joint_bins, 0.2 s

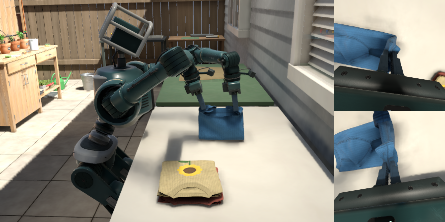R joints 128 24 -102 118 -78 78 -88, 383 -39 955, 34 1 -94, 0 -100 -1, 7. L joints 113 1 -100 65 -73 88 62, 522 -42 950, 13 0 -99, -1 -100 0, 8. Torso joints 248. Base. Camera 353 -1489 1387, -8 95 -30, 100 8 -3

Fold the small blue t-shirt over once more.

128 129 128 129 128 128 128 17 128 127 128 127 128 128 128 18 128 128 151 128
